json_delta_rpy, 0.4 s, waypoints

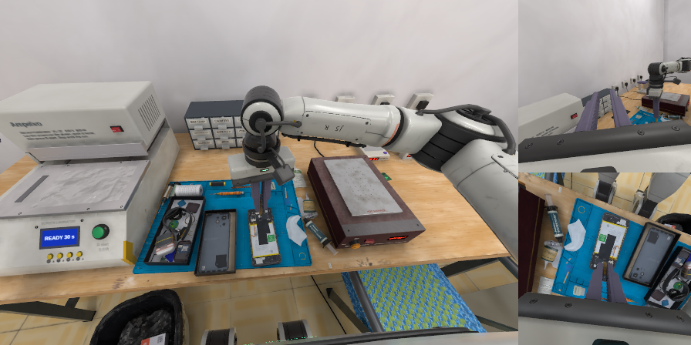R 407 -33 94, 0 0 -100, -18 98 0, 9. L 377 345 355, 73 -68 1, -68 -73 0, 24. Base. Head -5 46. Camera 150 -7 480, 70 -6 -72, -9 -100 0

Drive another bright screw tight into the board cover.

{"right": {"position": {"x": 0.3, "y": -1.1, "z": -3.6}, "rotation": {"roll": 0.0, "pitch": -0.1, "yaw": -28.6}, "grip": 0.00}, "left": {"position": {"x": 0.1, "y": 0.1, "z": -0.2}}}
